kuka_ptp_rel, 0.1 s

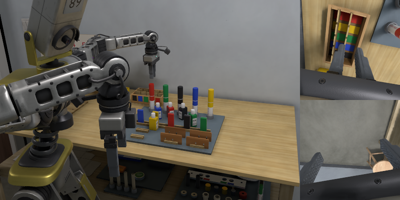R joints 9 110 13 120 118 -98 32, 301 -364 1127, 0 0 -100, 0 100 0, 110. L joints 97 90 -94 64 -91 91 -44, 325 662 979, 1 0 -100, -32 -95 0, 20. Torso joints 424. Base. Camera 423 -987 1524, -7 92 -38, 100 6 -4

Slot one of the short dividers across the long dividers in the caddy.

L: PTP_REL {A1 -0.02, A2 0.40, A3 1.02, A4 5.10, A5 0.07, A6 1.04, A7 4.70}
